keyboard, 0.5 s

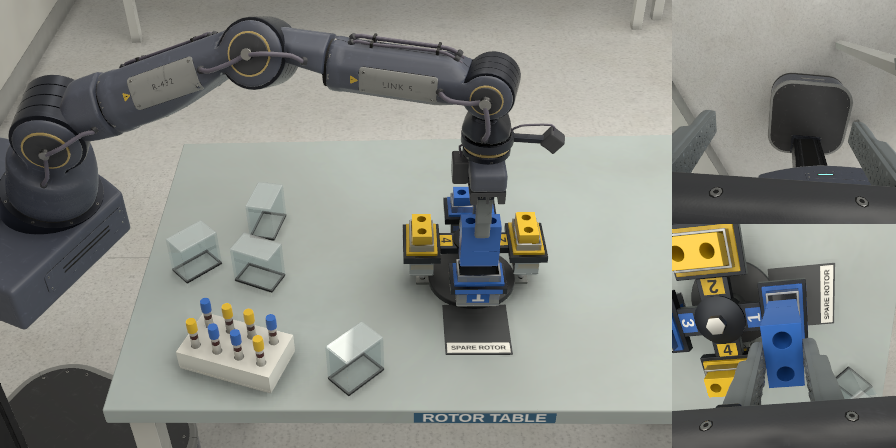R 166 823 992, 0 100 0, -4 0 -100, 30. L -625 652 1615, 0 100 0, 89 0 -46, 110. Base. Camera 1015, -3 64 77, 100 5 0

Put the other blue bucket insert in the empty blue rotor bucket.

R> d1 f13 x12
